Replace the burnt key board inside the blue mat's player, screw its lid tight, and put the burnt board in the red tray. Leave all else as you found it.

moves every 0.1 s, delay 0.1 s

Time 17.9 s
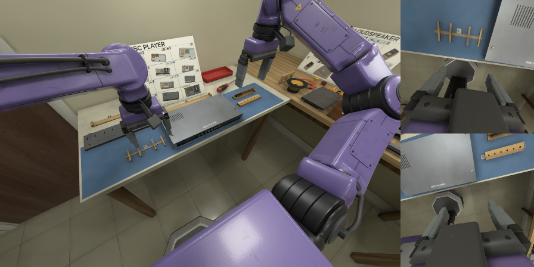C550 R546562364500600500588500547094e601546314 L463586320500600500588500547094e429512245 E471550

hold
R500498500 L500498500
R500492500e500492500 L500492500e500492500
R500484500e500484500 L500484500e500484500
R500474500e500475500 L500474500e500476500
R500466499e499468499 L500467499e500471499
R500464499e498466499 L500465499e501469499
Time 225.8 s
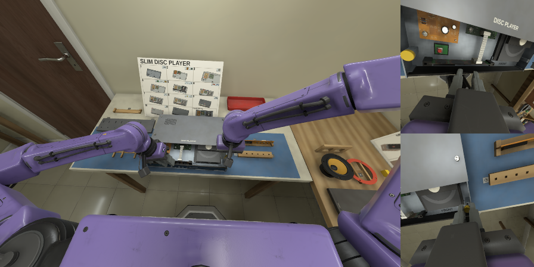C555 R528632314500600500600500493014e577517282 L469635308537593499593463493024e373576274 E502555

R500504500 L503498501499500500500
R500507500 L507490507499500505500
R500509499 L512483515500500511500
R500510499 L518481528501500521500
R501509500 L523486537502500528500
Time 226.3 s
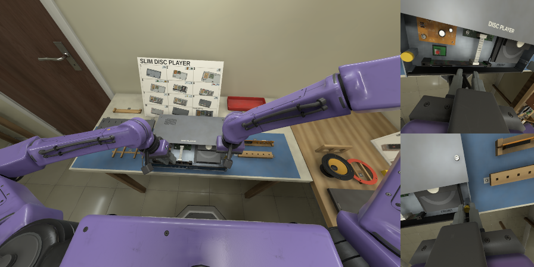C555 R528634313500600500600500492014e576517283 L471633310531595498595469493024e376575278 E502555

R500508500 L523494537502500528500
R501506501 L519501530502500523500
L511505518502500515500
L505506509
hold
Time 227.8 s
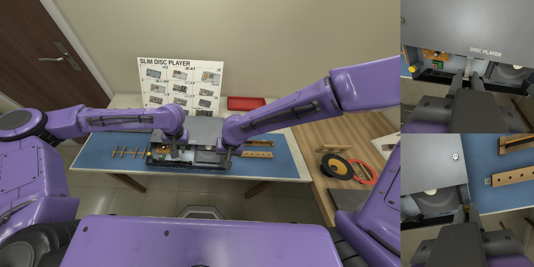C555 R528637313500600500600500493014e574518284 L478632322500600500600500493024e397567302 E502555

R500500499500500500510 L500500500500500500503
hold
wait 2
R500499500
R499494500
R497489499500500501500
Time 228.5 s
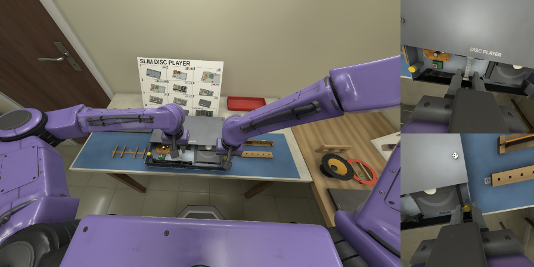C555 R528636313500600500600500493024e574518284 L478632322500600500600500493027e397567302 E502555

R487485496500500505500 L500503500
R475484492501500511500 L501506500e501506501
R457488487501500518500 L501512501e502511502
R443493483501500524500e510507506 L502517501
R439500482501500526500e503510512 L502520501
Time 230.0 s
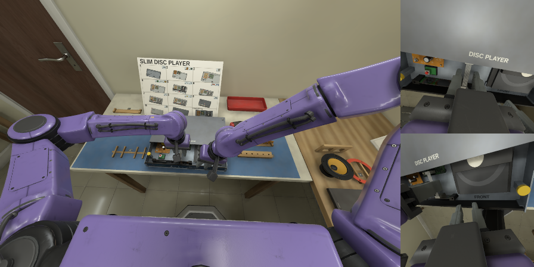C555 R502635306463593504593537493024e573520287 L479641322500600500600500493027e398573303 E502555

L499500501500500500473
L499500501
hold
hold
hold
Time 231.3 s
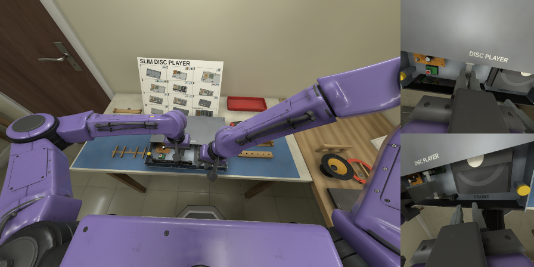C555 R502635306464593504593537493024e573520287 L479640322500600500600500493011e398573303 E502555

L492479494
R498506499 L482476493
R498500499499499501500 L463475495
R496494499500497500500 L444476497e456493458
R489487500503487497500 L427478500e447499443
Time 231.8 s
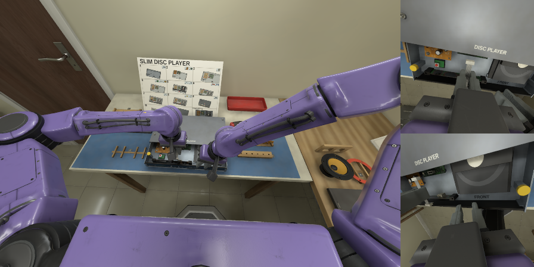C555 R502635306463593503593537493024e573520287 L475632320500600501600500493011e393568300 E502555

R479482503507475494500 L417481502e448504434
R468484506512458489500 L412485503e452507428
R458490509515444486500 L410488504
R451496511515434484500 L411490505
R447498511514429483500e451536531 L414491505
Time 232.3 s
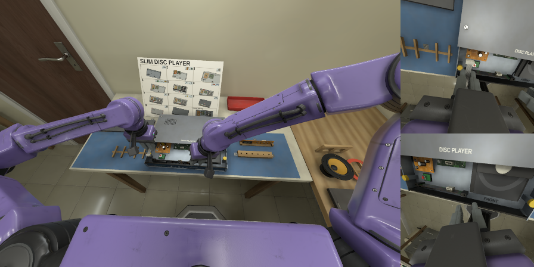C555 R494631307471596501592527530024e572524291 L446625321501600501600499493011e374569276 E502555

R446499511511427483500e446541528 L428493504
R448500510509429484500e444542522 L446495502
R456503509506439486500 L467497501
R466507507504452489500
R479509504502470493500
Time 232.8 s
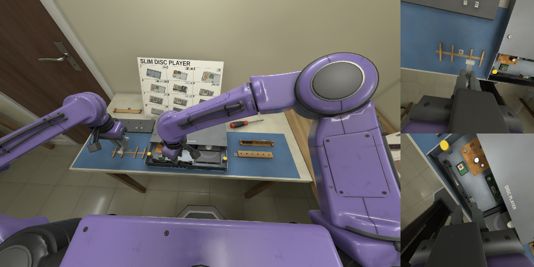C555 R475631312494600499533503594024e553538301 L420622323501600500600499493011e368571257 E502555

R489509502502484497500 L498500500
R496507501
L500500500
R500502500
hold
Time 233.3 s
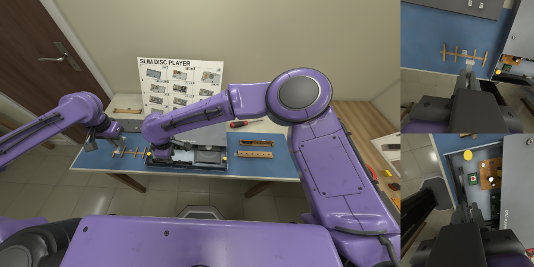C555 R469633313500600500507500600024e545543302 L418622323500600500600500493011e368571256 E502555

hold
hold
R501500500500500500486
R500502500
R501507500
R500513500
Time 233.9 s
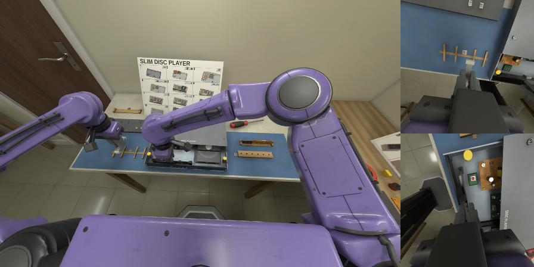C555 R469634313500600501507499600010e545543302 L418622323500600500600500493011e368571256 E502555

R501519500
R501521501
R501518501
R500513500e499511504
R500508500e500508503
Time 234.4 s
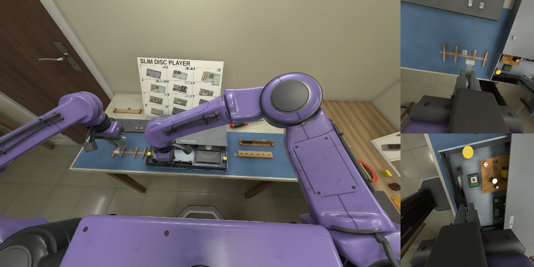C555 R470640313500600500507500600010e543546302 L418622323500600500600500493011e368571256 E502555

Re501505502
hold
hold
hold
R500500499500500500490
hold
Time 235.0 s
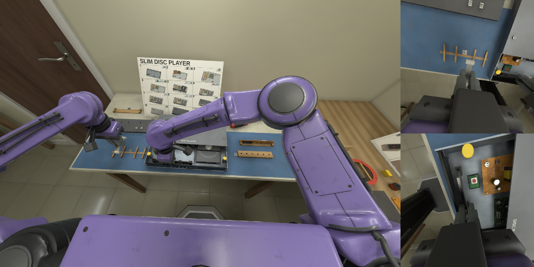C555 R470642313500600500507500600010e543548303 L418622323500600500600500493011e368571256 E502555

hold
hold
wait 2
R501497500
R501493500
R500486500
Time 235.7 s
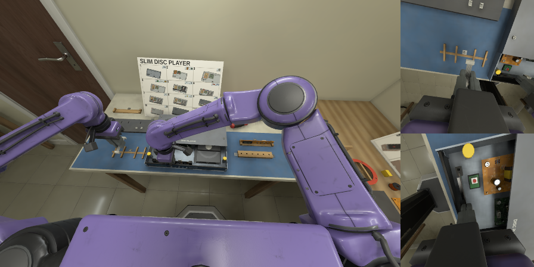C555 R470642313500600500507500600001e543548303 L418622323500600500600500493011e368571256 E502555

R500480500
R503472501
R508466503
R524467508
R546472514e546483500
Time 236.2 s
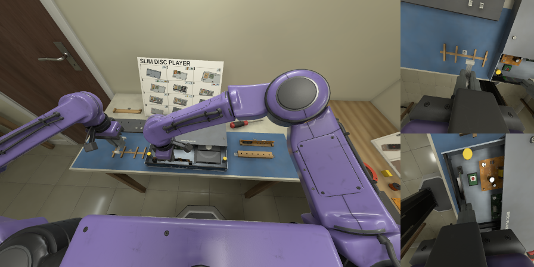C555 R470634313500600501507499600001e546543302 L418622323500600500600500493011e368571256 E502555

R568481521e565487501
R585490526e578492499
R595496530e585497494
R600499531e586502487
R602500531e585506481
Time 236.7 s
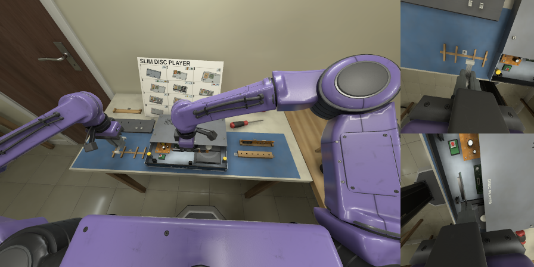C555 R494626320500600501507499600001e569538301 L418622323500600500600500493011e368571256 E502555

R603500530e581511475
R603500531e578514469
R603501531501500499500e571517465
R603502533505500499500e567519460
R603502535512501498500e564522454
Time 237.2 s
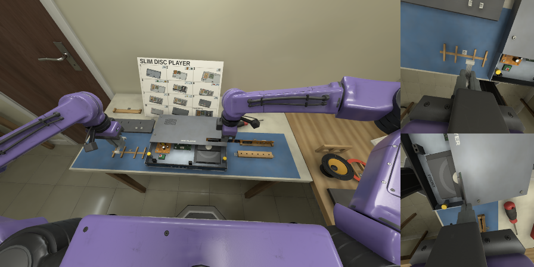C555 R528626331499600501507499600001e600542292 L418622323500600500600500493011e368572256 E502555

R603503538520501497500e561526448
R603503541527501497500e559533441
R599505540533500496500e554541436
R593510538537500496500
R579520532538500496500
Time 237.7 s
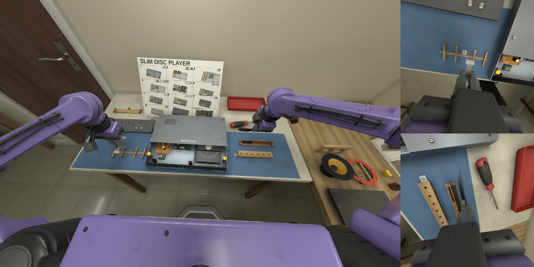C555 R570627347501597525508475596001e623552272 L418622323500600500600500493011e368571256 E502555

R560531524536500496500
R538538514530500497500
R520539506521499498500
R509533501
R503523500506499499500
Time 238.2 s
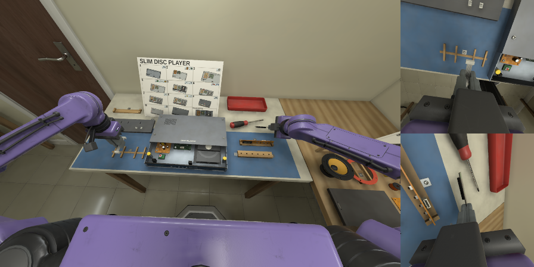C555 R592637356505578563506437577001e633567255 L418622323500600500600500493011e368571256 E502555

R501514500
hold
hold
hold
hold
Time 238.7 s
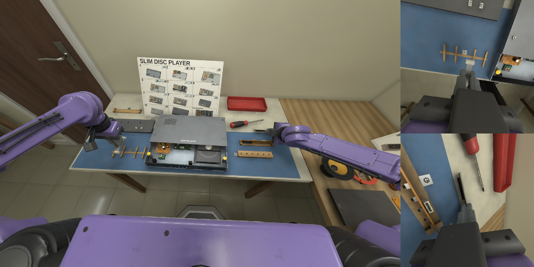C555 R593643356505574567505433574001e633569255 L418622323500600500600500493011e368571256 E502555

R500500500500500500517
hold
hold
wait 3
R500500499
R500500498
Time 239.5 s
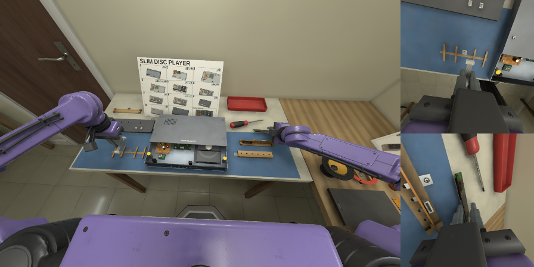C555 R593643356505574567505433574018e633569255 L418622323500600500600500493011e368571256 E502555

R500499496
R500496493497501500500
R500490490493501501500
R497482486486501501500
R492475482479500502500
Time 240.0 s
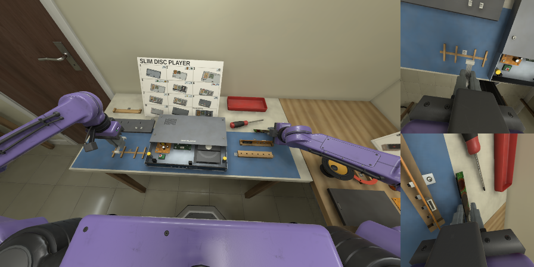C555 R593642354505576565506435576018e633569254 L418622323500600500600500493011e368571256 E502555

R479473476471500502500
R466474470464499503500
R453478466459499503500e477461548
R446483464458499503500
R451490469464499502500
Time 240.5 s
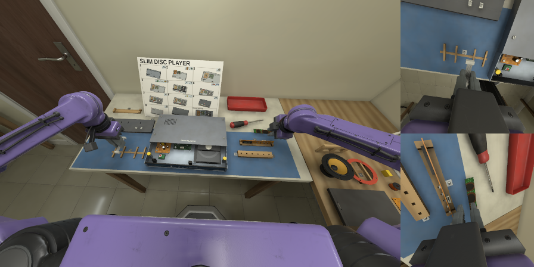C555 R585634345503594535508465593018e630560260 L418622323500600500600500493011e368571256 E502555

R462498476473499502500
R477503486483500501500
R489506493491500501500
hold
hold
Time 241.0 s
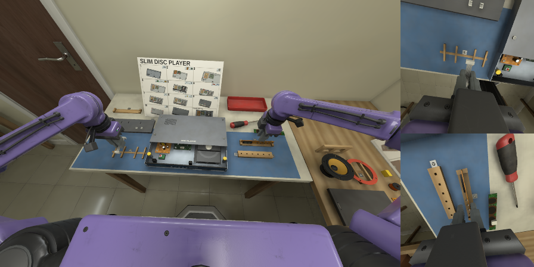C555 R572632337501600501507499600018e622552274 L418622323500600500600500493011e368571256 E502555

R499501499
hold
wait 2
R500503501
R500507502
R501512503500499500500
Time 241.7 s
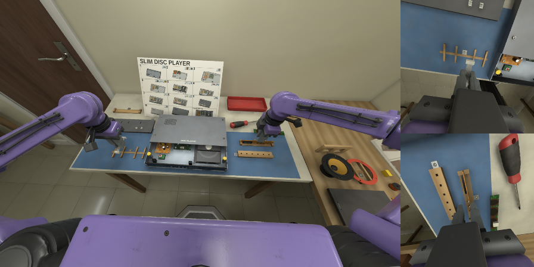C555 R572633337500600500507500600018e621552275 L418622323500600500600500493011e368571256 E502555

R501517504
R501519504
R501518503500499500500
R500514501
R500510500
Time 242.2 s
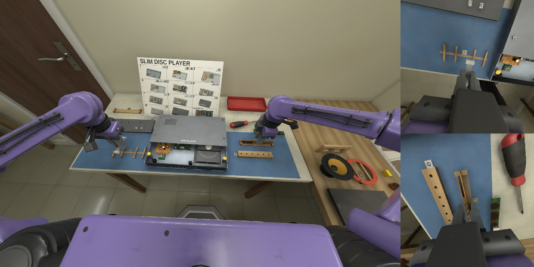C555 R572639338500600500506500600018e620554277 L418622323500600500600500493011e368571256 E502555

R500506500
hold
hold
hold
hold
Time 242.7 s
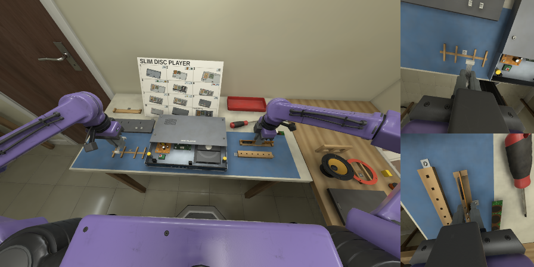C555 R572642338500600500506500600018e620554278 L418622323500600500600500493011e368571256 E502555

R500500500500500500482
hold
hold
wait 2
R500499500
R500495500
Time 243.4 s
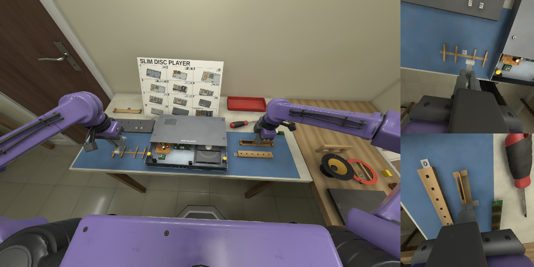C555 R572642338500600500506500600001e620554278 L418622323500600500600500493011e368571256 E502555

R500487500
R497476499
R493465498e501489493
R479461494e496485498
R459466489e487480507
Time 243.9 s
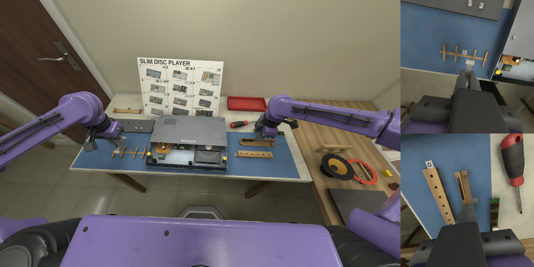C555 R571638338500600500506500600001e620552276 L418622323500600500600500493011e368571256 E502555

R437476483e475477520
R419487478e462475531
R408495475500501500500e451476538
R403499474e441478541
R401500472e433480540
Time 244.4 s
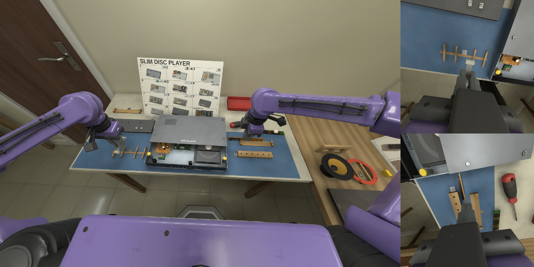C555 R549627333501600500506500600001e611544283 L418622323500600500600500493011e368571256 E502555

R400501472e426484537
R399501472e421488532
R399501472e416492527
R399501472e414497521
R399501472e412501514
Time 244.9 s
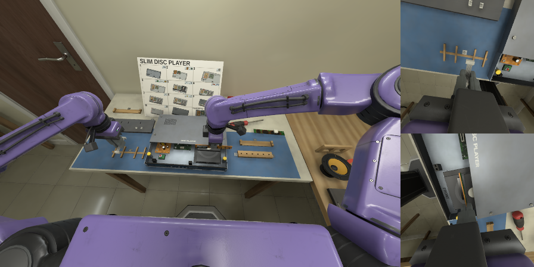C555 R512627323501600500507500600001e583537297 L418622323500600500600500493011e368571256 E502555

R405503474e416506508
R414505477e423511503
R430509483e438514500
R450513489e455515500
R469513495e471513500
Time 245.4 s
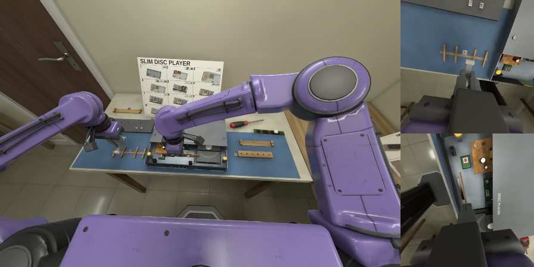C555 R480628315502600500507500600001e553539301 L418622323500600500600500493011e368571256 E502555

R484512498e485510501
R494509500
hold
hold
hold
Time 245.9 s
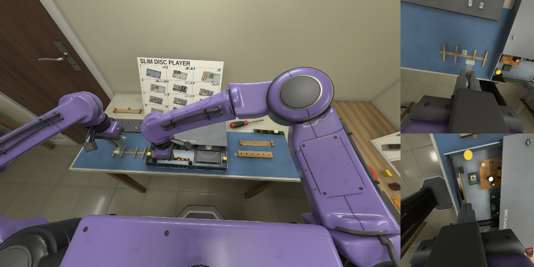C555 R470632313501600500507500600001e545543301 L418622323500600500600500493011e368571256 E502555

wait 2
R500501499500501498500
R500502498500501496500
R500504498500501495500
R500505499
R500505501
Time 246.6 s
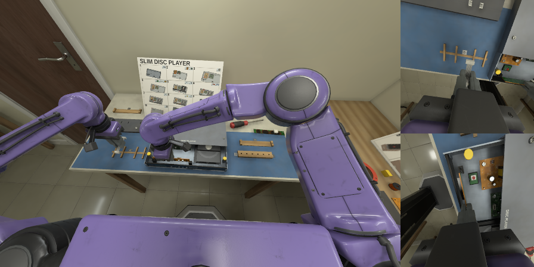C555 R470633312503600500508500600001e543543301 L418622323500600500600500493011e368571256 E502555

R500504502
R501503503
R501503504
R501503504500501499500
R501503504
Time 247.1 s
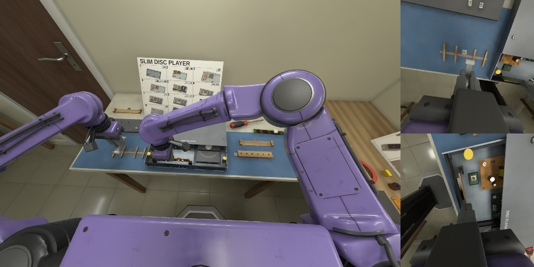C555 R469634313504600500507500600001e542544301 L418622323500600500600500493011e368572256 E502555

R500502502
R499501502500500499500
R498502501501499499500
R497502500501499500500
R498502500501499501500
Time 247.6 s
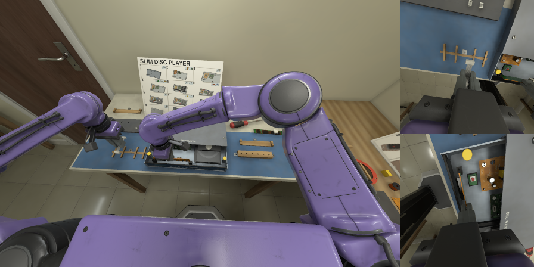C555 R469635313505600499507500600001e542545301 L418622323500600500600500493011e368571256 E502555

R498502500500500503500
R498502499
R498502499500502502500
R498502498
R498502498500503502500
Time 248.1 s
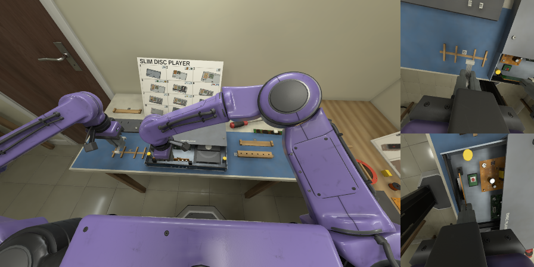C555 R469636313504600500506500600001e542545301 L418622323500600500600500493011e368571256 E502555

R498502498500503502500
R498502498500503502500
R499501498500502502500
R499502499500501503500
R500502500500500503500
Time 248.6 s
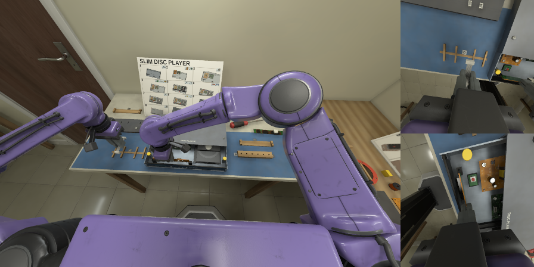C555 R469636313503600500509499600001e542544301 L418622323500600500600500493011e367571256 E502555

R500502500500499503500
hold
R500501500
hold
hold
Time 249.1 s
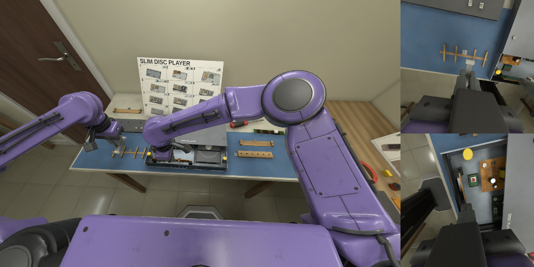C555 R469637313500600501507499600001e543544302 L418622323500600500600500493011e368571256 E502555

R500502500
R500504500
R500508500
R500511500
R500512500e499510504
R500511500e499510504
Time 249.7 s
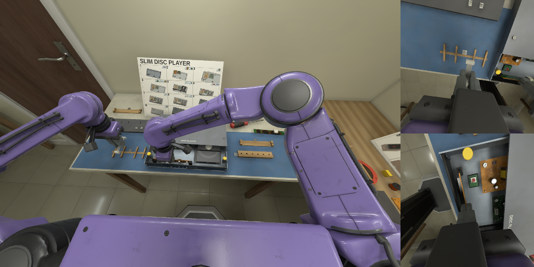C555 R469639313500600501508499600001e543545302 L418622323500600500600500493011e368571256 E502555

R500509500e500507503
hold
hold
hold
hold
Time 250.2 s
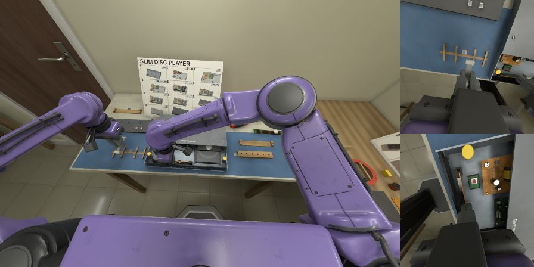C555 R469642313500600501508499600001e543548303 L418622323500600500600500493011e368572256 E502555

R500502500500500500510
R500502500500500500509
hold
R501499500
R501496499
R503488500500502500500
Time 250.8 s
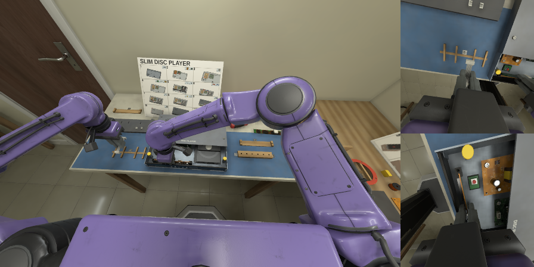C555 R469642313500600501508499600010e543548303 L418622323500600500600500493011e368571256 E502555

R509480500500506500500
R525475501500519500500
R544474501500534500500 L502500500
R565478501500550500500e548456484 L508500499
R580481501500561500500e555453478 L519501499
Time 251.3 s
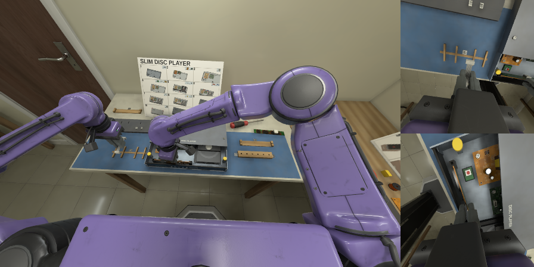C555 R475636313500600501522499598010e548541301 L418622323500600500600500493011e368571256 E502555

R589484501499567500500 L538504498
R592485500499570500500 L557506497
R592487500499571500500e553458458 L573509496
R588488500499569500500e548464456 L583509495
R574494500500558500500e537474463 L587510494e534493570
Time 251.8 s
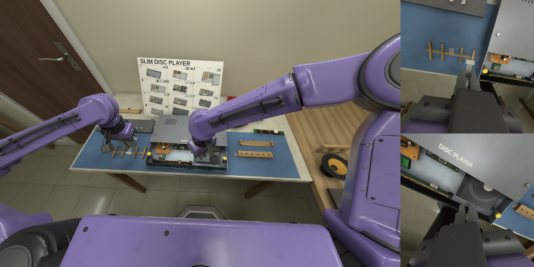C555 R503630313500600501582499557010e569523290 L430623322500600500600500493011e370570266 E502555

R557499500500545500500 L589510494e543494572
R536505499500528499500 L588511494e551495570
R519507500 L583512494e553497563
L568514495
L551515496
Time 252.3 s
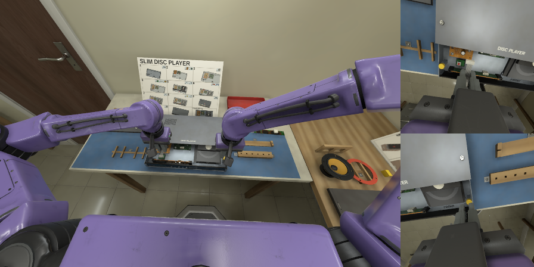C555 R527629313500600501600500494010e578516280 L465628320499600500600501493011e386567292 E502555

L531514497
R500500500500500500500 L516511499
hold
hold
hold
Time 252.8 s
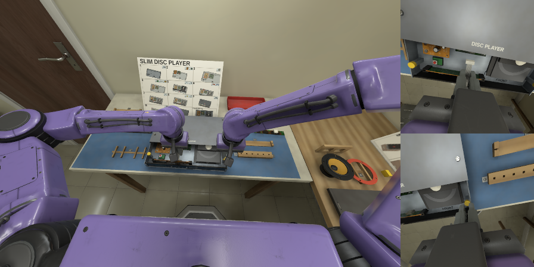C555 R528629313501600501600499493010e578516280 L478632319500600500600500493011e397568302 E502555

hold
hold
R500500500500500500515 L500503501
L501506503
R500501500 L501511506
R500502500 L502514508
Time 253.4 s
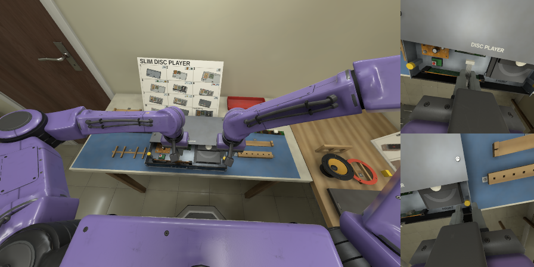C555 R528629313501600500600499493024e578516280 L478633319500600500600500493011e397568302 E502555

R500507500 L501514508
R500512500 L501513506
R500516500 L500512503e500510501
R500518500 L500510501
R500516500 L500508501
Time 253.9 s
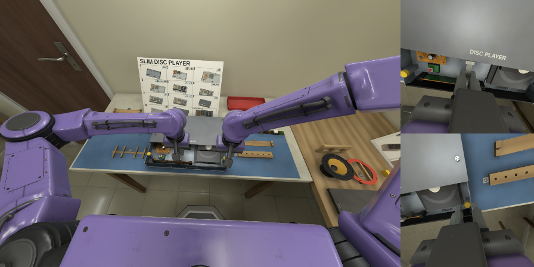C555 R528632313501600500600499493025e577517282 L479638322500600500600500493011e398571303 E502555

R500512500 L500505501
R500507499 L501503500
hold
hold
L500500500
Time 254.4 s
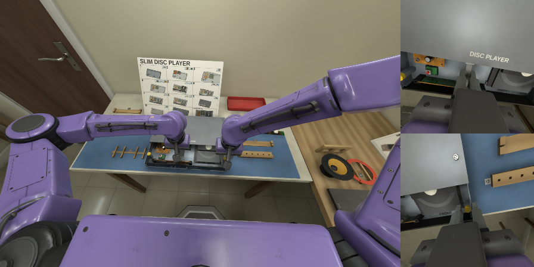C555 R528637313501600500600499493025e574518284 L479641322500600500600500493011e398573303 E502555

hold
hold
R500500500500500500476 L500503500
L500507500
L500509500
L500510500
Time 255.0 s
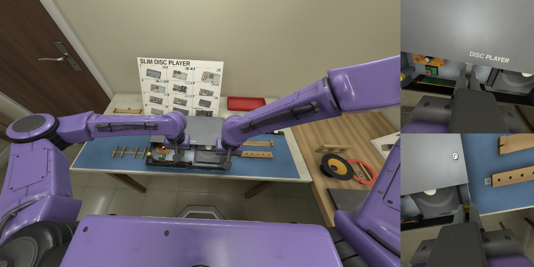C555 R528637313501600500600499493014e574518285 L479641322500600500600500493011e398573303 E502555

R500501501
R500502501
L500506500
L500503500
R500502501 L500502500
hold
